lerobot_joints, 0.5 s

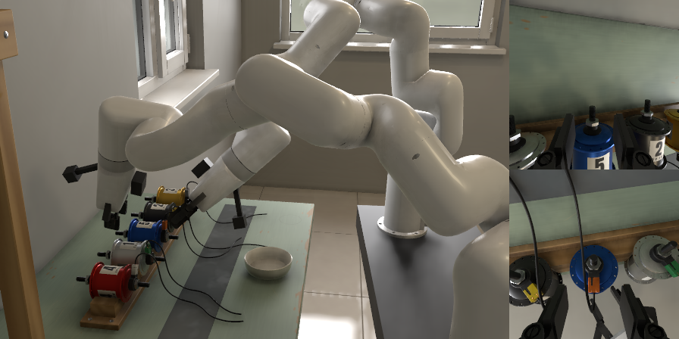R joints 51 15 -25 124 -98 10 -49, 571 -58 106, 73 7 -68, 7 98 18, 54. L joints 43 50 -26 67 40 51 6, 711 -41 110, 22 -33 -92, -6 -94 33, 40. Camera 325 1008 611, 8 -93 -35, -100 -9 0
{"right_j1.pos": 50.6, "right_j2.pos": 14.8, "right_j3.pos": -25.0, "right_j4.pos": 124.0, "right_j5.pos": -98.1, "right_j6.pos": 10.5, "right_j7.pos": -48.7, "right_grip.pos": 61, "left_j1.pos": 42.5, "left_j2.pos": 49.8, "left_j3.pos": -25.6, "left_j4.pos": 66.9, "left_j5.pos": 40.3, "left_j6.pos": 50.8, "left_j7.pos": 5.7, "left_grip.pos": 45}

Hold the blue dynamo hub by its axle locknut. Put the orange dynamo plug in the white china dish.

{"right_j1.pos": 49.4, "right_j2.pos": 18.6, "right_j3.pos": -24.8, "right_j4.pos": 120.8, "right_j5.pos": -101.5, "right_j6.pos": 9.1, "right_j7.pos": -45.3, "right_grip.pos": 61, "left_j1.pos": 43.9, "left_j2.pos": 49.4, "left_j3.pos": -24.5, "left_j4.pos": 71.9, "left_j5.pos": 42.1, "left_j6.pos": 44.0, "left_j7.pos": 3.6, "left_grip.pos": 45}
